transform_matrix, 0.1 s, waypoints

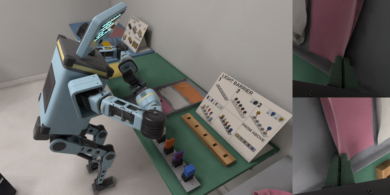R 445 -250 33, 48 -1 -88, 88 1 48, 2. L 444 -43 33, 49 1 -87, -87 -2 -49, 2. Base. Camera -5 -992 830, 35 70 -62, 90 -45 0
right matrix: -0.003 0.880 0.475 0.445 1.000 0.008 -0.009 -0.250 -0.011 0.475 -0.880 0.033; gripper: 0.002
left matrix: 0.021 -0.871 0.491 0.444 -1.000 -0.019 0.009 -0.043 0.001 -0.491 -0.871 0.033; gripper: 0.002
base: 0.000 0.000 0.000

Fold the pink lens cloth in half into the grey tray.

right matrix: -0.004 0.880 0.475 0.443 1.000 0.009 -0.009 -0.250 -0.012 0.475 -0.880 0.031; gripper: 0.000
left matrix: 0.020 -0.871 0.491 0.443 -1.000 -0.018 0.009 -0.043 0.001 -0.491 -0.871 0.032; gripper: 0.000
base: 0.001 0.000 0.000
